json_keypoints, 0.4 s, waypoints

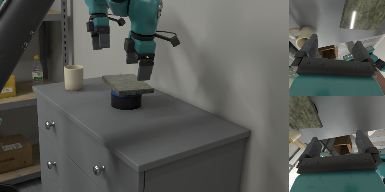R 624 -100 1048, 12 23 -96, -45 -85 -26, 94. L 780 229 1049, -11 -22 -97, -44 -86 25, 94. Camera -162 -776 1299, 73 60 -31, 64 -76 4
{"right": {"points": [609.3, -127.5, 1163.4, 650.1, -51.2, 1062.5, 598.3, -148.3, 1032.6]}, "left": {"points": [792.7, 256.4, 1165.6, 754.7, 180.4, 1063.5, 805.4, 278.5, 1035.2]}}

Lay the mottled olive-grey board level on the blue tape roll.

{"done": true}
